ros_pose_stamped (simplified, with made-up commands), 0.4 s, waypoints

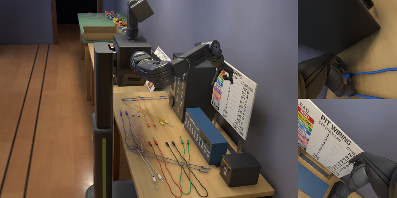R 434 -367 435, 0 0 -100, 100 0 0, 61, tips 13 -11 103, 13 89 104, 5 36 63, -8 33 56, -18 33 50. L 490 402 5, 21 16 -96, -60 80 0, 13, tips 14 -22 91, 14 -57 92, 5 -36 62, -8 -34 55, -18 -33 50. Base. Camera -257 -1686 994, 22 88 -42, 97 -22 5
right_pose: {position: {x: 0.4338, y: -0.3674, z: 0.4347}, orientation: {x: -0.707, y: -0.707, z: 0.000, w: 0.001}}
right_gripper: {position: 0.0605}
right_thumb: {thumb_x: 0.0127, thumb_y: -0.0106, thumb_z: 0.1032}
right_index: {index_x: 0.0128, index_y: 0.0888, index_z: 0.1039}
right_middle: {middle_x: 0.0048, middle_y: 0.0362, middle_z: 0.0629}
right_ring: {ring_x: -0.0085, ring_y: 0.0334, ring_z: 0.0562}
right_little: {little_x: -0.0177, little_y: 0.0331, little_z: 0.0504}
left_pose: {position: {x: 0.4897, y: 0.4018, z: 0.0051}, orientation: {x: -0.315, y: 0.940, z: 0.044, w: 0.126}}
left_gripper: {position: 0.0127}
left_thumb: {thumb_x: 0.0142, thumb_y: -0.0216, thumb_z: 0.0906}
left_index: {index_x: 0.0141, index_y: -0.0574, index_z: 0.0918}
left_middle: {middle_x: 0.0052, middle_y: -0.0363, middle_z: 0.0620}
left_ring: {ring_x: -0.0084, ring_y: -0.0340, ring_z: 0.0555}
left_little: {little_x: -0.0180, little_y: -0.0329, little_z: 0.0500}
base: {forward: 0.0000, left: 0.0000, turn_left: 0.000}

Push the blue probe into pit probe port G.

right_pose: {position: {x: 0.4335, y: -0.3677, z: 0.4347}, orientation: {x: -0.707, y: -0.707, z: 0.000, w: 0.001}}
right_gripper: {position: 0.0608}
right_thumb: {thumb_x: 0.0125, thumb_y: -0.0103, thumb_z: 0.1033}
right_index: {index_x: 0.0127, index_y: 0.0889, index_z: 0.1042}
right_middle: {middle_x: 0.0048, middle_y: 0.0362, middle_z: 0.0628}
right_ring: {ring_x: -0.0085, ring_y: 0.0334, ring_z: 0.0570}
right_little: {little_x: -0.0175, little_y: 0.0332, little_z: 0.0505}
left_pose: {position: {x: 0.4961, y: 0.4052, z: -0.0034}, orientation: {x: -0.315, y: 0.940, z: 0.044, w: 0.125}}
left_gripper: {position: 0.0128}
left_thumb: {thumb_x: 0.0142, thumb_y: -0.0214, thumb_z: 0.0907}
left_index: {index_x: 0.0139, index_y: -0.0574, index_z: 0.0919}
left_middle: {middle_x: 0.0049, middle_y: -0.0365, middle_z: 0.0622}
left_ring: {ring_x: -0.0086, ring_y: -0.0338, ring_z: 0.0556}
left_little: {little_x: -0.0181, little_y: -0.0329, little_z: 0.0509}
base: {forward: 0.0006, left: 0.0003, turn_left: 0.000}
